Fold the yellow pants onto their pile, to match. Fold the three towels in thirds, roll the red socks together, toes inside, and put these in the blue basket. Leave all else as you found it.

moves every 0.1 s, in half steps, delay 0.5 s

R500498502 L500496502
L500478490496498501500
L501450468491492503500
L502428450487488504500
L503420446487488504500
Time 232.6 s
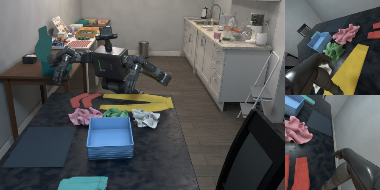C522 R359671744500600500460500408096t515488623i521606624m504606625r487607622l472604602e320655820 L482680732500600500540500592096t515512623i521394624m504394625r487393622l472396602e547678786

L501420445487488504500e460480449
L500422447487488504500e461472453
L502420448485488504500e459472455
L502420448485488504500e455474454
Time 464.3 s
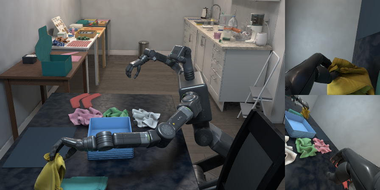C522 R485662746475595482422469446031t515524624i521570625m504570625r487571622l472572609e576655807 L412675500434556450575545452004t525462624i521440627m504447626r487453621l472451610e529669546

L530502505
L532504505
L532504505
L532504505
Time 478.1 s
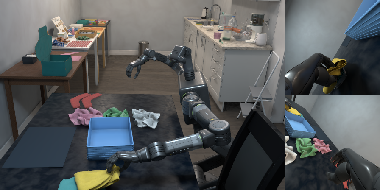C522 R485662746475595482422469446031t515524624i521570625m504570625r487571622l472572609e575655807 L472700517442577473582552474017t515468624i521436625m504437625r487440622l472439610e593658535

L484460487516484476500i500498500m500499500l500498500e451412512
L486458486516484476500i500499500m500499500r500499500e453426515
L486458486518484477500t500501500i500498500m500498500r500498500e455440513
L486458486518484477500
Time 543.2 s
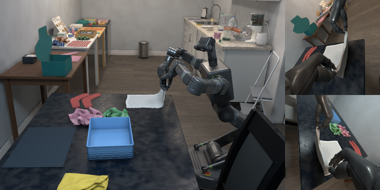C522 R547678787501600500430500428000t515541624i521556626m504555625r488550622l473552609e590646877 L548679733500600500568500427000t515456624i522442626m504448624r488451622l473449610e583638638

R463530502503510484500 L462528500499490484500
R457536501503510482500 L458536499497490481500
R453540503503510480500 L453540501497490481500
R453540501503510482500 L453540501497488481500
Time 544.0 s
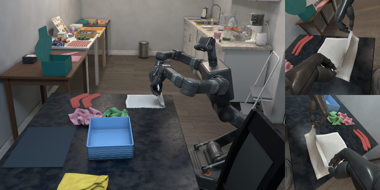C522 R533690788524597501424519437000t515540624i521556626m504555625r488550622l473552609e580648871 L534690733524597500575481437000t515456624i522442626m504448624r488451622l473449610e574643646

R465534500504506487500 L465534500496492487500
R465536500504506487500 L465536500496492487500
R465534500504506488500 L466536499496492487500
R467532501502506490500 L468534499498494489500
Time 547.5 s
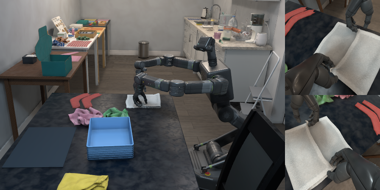C522 R505708789552585502425546453023t515528624i521566625m504566625r488567622l472569609e561655848 L506708733552586502577454456028t515472624i521431624m504427625r488433621l473431610e559653668

R441490499503514531500 L441488499495486532500t500499500i500502500m500502500
R444508497503512529500 L443508501497488530500t500504501i500502500m500504500
R444522497503512529500 L445524503497488528500
R448520498502512527500 L449522504498488526500
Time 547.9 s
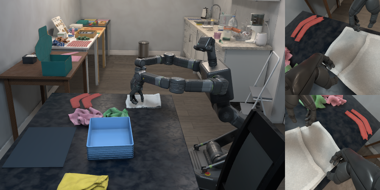C522 R496704789537593501415535459028t515525624i521568625m504568625r488569622l472571609e561652847 L497704733538593501586466462031t515473624i521429625m504427625r488431621l473429610e559649669

R468512499501508518500 L467512503499492518500
Lt500501500
hold
hold
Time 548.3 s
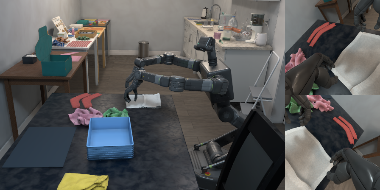C522 R484703789518598501407517468028t515525624i521569625m504569625r488569622l472571609e560651845 L484703733517599501594484471028t515473624i521431625m504430625r488431622l473429610e558647671

hold
hold
hold
hold
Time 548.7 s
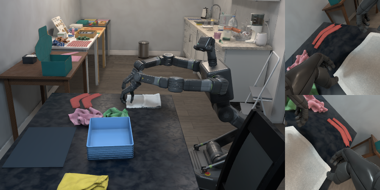C522 R477706788507600501404507472028t515525624i521569625m504569625r488569622l472571609e559653844 L478706733507600501597493476029t515475625i521431625m504431625r488431622l473429610e557649673

hold
R500510502 L505510497
R497522504 L503522492e498508502
R497532504 L504532490498500500500
R498528502498502502500 L503526492
R500518502 L505518495
R502504502
hold
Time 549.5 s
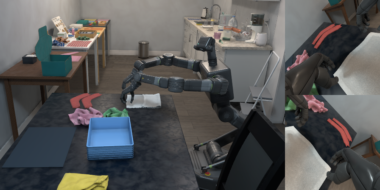C522 R477706788507600501404507472028t515525624i521569625m504569625r488569622l472571609e559653844 L478706733507600501597494476029t515475625i521431625m504431625r488431622l473429610e557649673

hold
hold
hold
R502502498 L502500500
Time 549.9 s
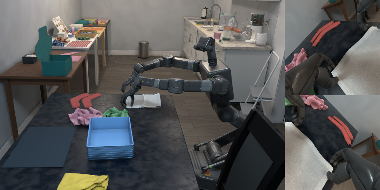C522 R476712789507600500404506473028t515525624i521569625m504569625r488569622l472571609e559656844 L479712731507600500597493476029t515475625i521431625m504431625r488431622l473429610e557651673

R502504498 L502502500
R504506499 L502504500
R504504501t500501500i500499500r500496500l500496500 L502504500t500497499i500501500r500505500l500505500
R502504500t501507499i500497500m500499500r500495500l500495500 L504504499t500492498i500503499m500501499r500506500l500506500
R502504500t501513497i499494498m500497499 L504504499t500498500i500501500m500501500r500503500l500503500
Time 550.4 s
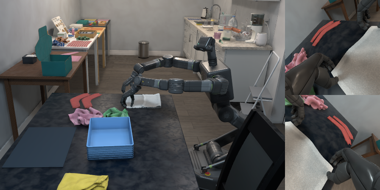C522 R476712789507600500404506473028t515525624i521569625m504569625r488569622l472571609e559656844 L479712731507600500597493476029t515475625i521431625m504431625r488431622l473429610e557651672

R502506498t501516496i499492498m500496499r500497500l500497500 L502506498t500495499i500502500r500502500l500502500
Rt501510497m500496499r500498500 Lt501492498i500504499m500502500
R502504500t500503499i500498500m500498500r500498500l500498500 L502506500t501490497i500505499m500503499r500502500l500502500
Rt500497502r500498500 Lt501494498i500503499
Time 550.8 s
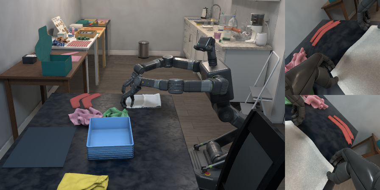C522 R476714789507600500404506473028t515526624i521569625m504569625r488567622l472569609e559657844 L478713731507600500597493476028t515474624i521432625m504431625r488433622l473431610e557652673

R504504501t499495502i500502501m500500501r500498500l501498500 Lt500499500i500501500m500501500
Rt499494502 L504502499t499503502i500499501r500501500l500501500
Rt499494502r500498500l500498500 Lt499504502i500498501m500499501
Lt500499500i500501500m500501500r500502500l500501500
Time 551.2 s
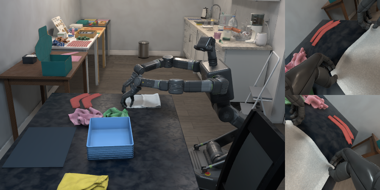C522 R476714789506600499404506473008t516540621i520561623m504565624r488563622l472565609e559657844 L479714731507600500597494476018t516467623i521435624m504433625r488436622l473434610e557652673

L502504498t500495499i500503500m500502500l500502500
Rt500502500i500499500m500499500 Lt501490497i500505499m500504499
Rt501508498i500496499m500497500 Lt501487496i500506499m500504499r500501500
Rt501514495i500493498m500495499 Lt501487495i500507498m500505499r500502500l500502500
Rt501514495i500492498m500495499r500499500l500499500
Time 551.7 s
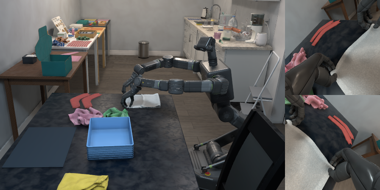C522 R476714789506600499404506473012t516536623i520562624m504564624r488560622l472563609e559657844 L479714731506600500597494476015t516465623i521437624m504434625r488438622l473436610e557652673

Rt501511496m500496499r500498500l500498500 Lt501490496i500506498r500502500
Ri500493498 L504504501m500503499l500501500
Rm500498500r500498500l500498500 Li499507498r500502500l500501500
R502504500t501511496i500492498m500497500
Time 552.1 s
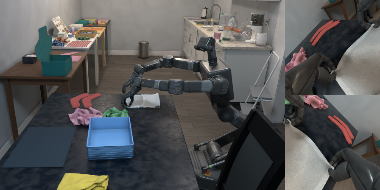C522 R476714789506600499404506473007t516539622i520560624m504562624r488560622l472562609e559657844 L479714731507600500597494476004t516458621i521441623m504438624r488439622l473438610e557653673

Lt500490496l500501500
Rr500499500l501499500
Rt501512495i500491497m500497499r500498500l501498500
L502504498m500503499
hold
Rt501513495
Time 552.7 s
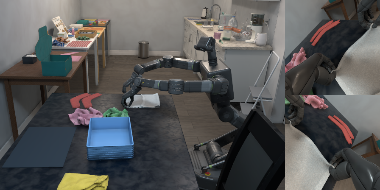C522 R476714789506600499404506473001t516542622i521558624m504558624r488557622l472559609e559657844 L479714732506600500597494476002t516457621i520442624m504440624r488443622l473440610e557653673

Ll500501500
hold
Rm500497499r500499500l500499500
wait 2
R512486498502496500500i499490497 L512484500500504500500
R525466498502492502500 L520464499500506502500
R531448499501492504500 L524448500501508504500t501490496i500508498
R535442500501492506500t501514495m500497499 L528444501501508506500t501489496m500502500r500501500
R545446499500492512500t501514494l500499500 L542446501500508512500
R561450502501490518500i499489497r500499500 L559450501499508520500i500509498m500503500l500501500e528466450
R568452503500490522500t501514494m501496499 L568452503500510524500t501489495i500510497r500502500e533464447
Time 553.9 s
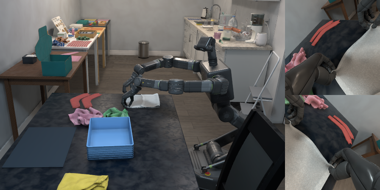C522 R477714789507600500404506472000t517543622i522559624m504557624r488554622l473556609e560657845 L479714732507600500597493475001t516457621i520441624m504441624r488443622l473442610e557652672

R571454501500490524500 L570454503500510524500t501488495l500502500e533476449
R573468502500490522500t501515494i499488496r500499500l500499500 L573468502498510522500i499510496m501503499r500502500e530488454
R577486500501488520500m500496499r500499500 L577486500497510520500e527498458
R579494503501488518500l500499500 L579496501497510520500i499511496e526498462
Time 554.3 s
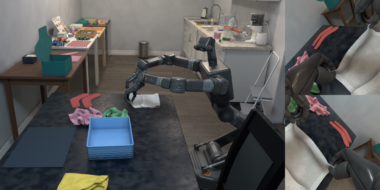C522 R483704789501600501406501467000t517543622i521559625m504557624r488554622l473556609e564653852 L485704732502600500595498470000t516456621i521441624m504442624r488444622l473442610e561647666

R579500503501490518500t501516493r500499500l500499500 L579500503499510518500t501488495l500501500
R575510502501492516500i500487495m500496498r500499500 L575508502499508516500
R569522501502494514500e534518530 L569522501498506514500m500503499
R564530502502496514500e531520523 L565532500498506514500
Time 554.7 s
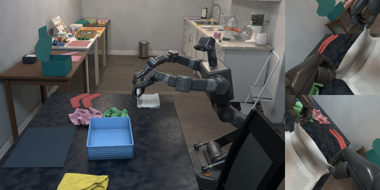C522 R497695790485599501409486460000t517542622i521558625m504556624r488553622l473555609e573650864 L498695732484599500592514464000t516456621i521441625m504443624r488445622l472443610e567642655

R562532502502496514500 L562534502498506514500t501488495
R555532501502494511500 L555532501498504512500
R542534501503494509500 L542534501498504510500r500501500
R535536500503496507500 L535536500497504508500m500504498
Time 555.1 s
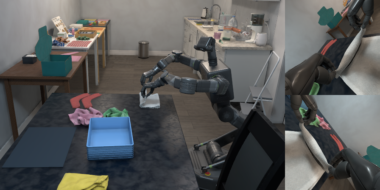C522 R512695790471596500415474454000t517542623i521558626m504556625r488552622l473554609e582653873 L513695733471596500587526457000t516455621i520441625m504443624r488446622l472444610e572642647

R533534499501496506500 L532534501497504506500t501488495
R522520500 L522520500
R510506502 L510506500e498500500
Li500512496
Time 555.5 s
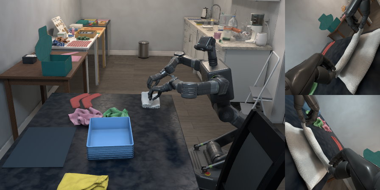C522 R523701791462593500419467451000t517543622i522558626m504555625r488552622l473554609e588657877 L524701733462593500582533454000t516455621i520441625m504443624r488446622l472445610e574648645

hold
hold
R502498498 Lt501487495l500501500
hold
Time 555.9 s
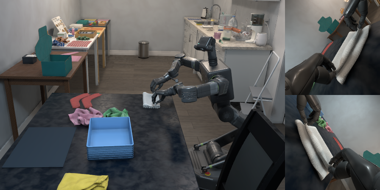C522 R529708791458591499422464449000t517543622i522558626m504555625r488552622l473554609e591662879 L530708733458591499580536451000t516455621i520441625m504443624r488447621l472445610e573654644

R504498499t500511496i498490497m500497499r500501500l500501500 L502498498t500492497i499510497m500502499r500499500l500499500
R504496501t499500500i499497499m500501500r500506500l500505500 L504496499500502502500t499504501i499503499m500498501r500495500l500495500
R506494501t498491502i499502500m500505501r500508500l501506500 L506494499t498511502i500499500m500496501r500492500
R506492501502500502500i500501500m500504501l500506500 L506494499t498511502r500494500l500494500
R506494499t498487501i500506499m500507500r500508500l500509500 L506494499t499514502i500494500m500493501r500493500l500493500
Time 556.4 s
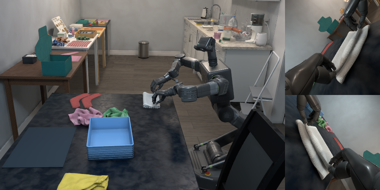C522 R529708791459591499422464449000t517543622i522558626m504555625r488552622l473554609e591662879 L530708733458591499580536451000t517455622i521441625m504444624r488447621l472445610e573653644

R504494499t499495501i500502500m500502500r500503500l499504500 L506494499t500505501i500498500m500497500r500498500l500496500
R504494499t500493500i500506500m500506500r500507500l500507500 L506492499t500507500i500494500m500494500r500493500l500493500
R506490499t501499500i500502500m500502500r500502500l500502500 L507492497t500501500i500498500m500498500r500498500l500497500
R508482501499502494500t500496500i500505500m500505500r500505500l500505500 L507482497501498494500t500504500i500495500m500496500r500495500l500495500
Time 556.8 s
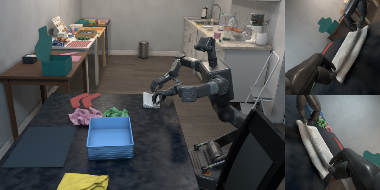C522 R530707791459591499422464448005t516538624i521559626m504558625r488558621l473559609e591662880 L531707733458591499579536451005t516461623i521441625m504442625r488441621l472441610e573653644

R510472504498504488500t500499500i500501500m500501500r500501500l500502500e500472500 L509472495502496488500t500502500i500498500m500498500r500498500l500498500
R509464506499506484500t500497500i500503500m500503500r500503500l500503500 L509464495503496484500t500503500i500497500m500497500r500497500l500497500
R504464501499502482500 L508464491503494482500i500499500
R475460482501490484500 L492460474505484485500
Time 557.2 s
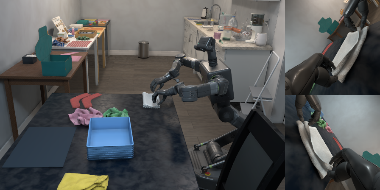C522 R530707791458591500422464448020t515529625i521564626m504564625r488564621l472566609e591662880 L532706733458591499579536451020t515471624i521436625m504436625r488435621l472434610e574653644

R446456461502478486500r500501500l500501500 L475456455506474487500i500499500e525466482
R427452448504470487500 L465454444506468487500
R424450445504468488500 L463452441506468487500
R426452445504468488500 L465454442506468487500
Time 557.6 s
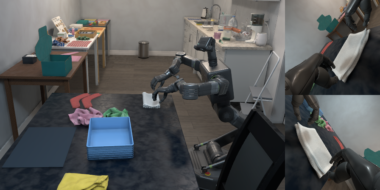C522 R532701792466594500418470451025t515527624i521567625m504567625r488567621l473569609e592658880 L533701732465594500583530453026t515473624i521433625m504433625r488432621l472430610e575649643

R427452448504468488500t500499500i500501500m500501500l500501500 L465452442506468489500t500501500
R427452448504468488500 L467452444508468489500
R425454447504468488500 L467452444506468489500
R425454447502468488500 L465452444506468487500e512478498
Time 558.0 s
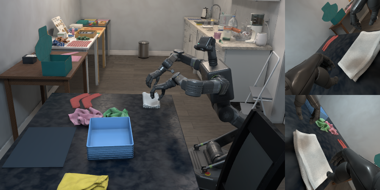C522 R522693784476597498424480438027t515526624i521568625m504568625r488569622l472570609e584650874 L529693724475597498592523470028t515474624i521432625m504432625r488431621l472429610e579642640

R431456452502470488500 L466456448506470489500
R458470471501482494500 L479470466503480492500
R485488490 L494486487
R500496502500500502500
